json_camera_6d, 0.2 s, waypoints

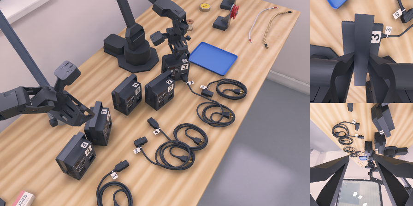R -194 19 772, 49 13 86, -74 -47 48, 48. L 92 -204 1196, -1 63 78, 31 74 -59, 17. Camera 928, 0 -63 -78
{"right": {"position": [-0.194, 0.019, 0.772], "rotation": [-0.472, 0.871, 0.136, -0.735, -0.474, 0.485], "gripper": 0.048}, "left": {"position": [0.092, -0.204, 1.196], "rotation": [0.949, -0.241, 0.203, 0.314, 0.742, -0.593], "gripper": 0.017}}

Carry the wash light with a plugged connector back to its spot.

{"right": {"position": [-0.194, 0.019, 0.772], "rotation": [-0.481, 0.866, 0.137, -0.732, -0.482, 0.482], "gripper": 0.048}, "left": {"position": [0.092, -0.203, 1.198], "rotation": [0.948, -0.243, 0.207, 0.319, 0.750, -0.580], "gripper": 0.048}}
